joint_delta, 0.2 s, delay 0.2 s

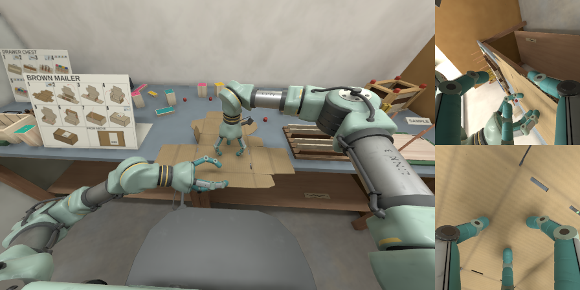R joints 96 13 -100 82 -112 99 37, 531 -22 17, 0 0 -100, -100 -2 0, 68, tips 0 -42 147, 37 21 146, -36 21 146. L joints 34 46 -46 140 -129 54 170, 363 16 55, 25 -89 -38, -19 34 -92, 70, tips 0 45 147, 36 -21 147, -36 -21 147. Torso joints 207. Base. Head 3 45. Camera 102 5 467, 71 4 -70, 5 -100 0

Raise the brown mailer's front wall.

R487499495500492489507502t500500499i500499501m496499501 L758402434480425813338497t500496500i500500500m500500500 T499 B500500500 E499500
